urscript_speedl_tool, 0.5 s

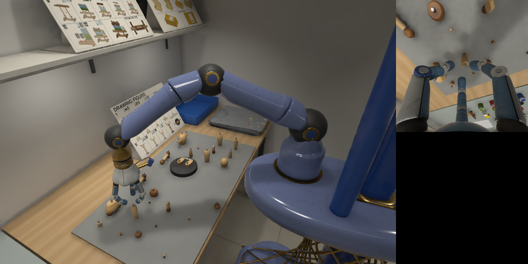R -250 609 599, 0 100 0, 11 0 -99, 34, tips 0 -25 147, 22 13 146, -22 12 146. Base. Camera 1514, -1 50 87, 100 3 0

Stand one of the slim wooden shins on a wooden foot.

speedl(in_tool([-0.001, 0.003, 0.006, 0.00, 0.00, 0.00]), a=5)
rq_move(195)
set_thumb([0.000, 0.000, 0.000])
set_index([0.000, 0.000, 0.000])
set_middle([0.000, 0.000, 0.000])
set_base([0.000, 0.000, 0.000])
